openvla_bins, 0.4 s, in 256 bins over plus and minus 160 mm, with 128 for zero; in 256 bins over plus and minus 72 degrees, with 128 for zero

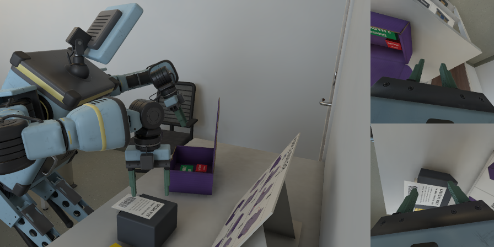R -92 178 809, 2 97 24, 100 -3 1, 75. L -6 -6 1278, 43 88 22, 11 -29 95, 40. Base. Camera 510, 4 -96 -29

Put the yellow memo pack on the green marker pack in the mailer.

89 155 60 131 167 142 175 128 128 128 128 128 128 92 128 128 128
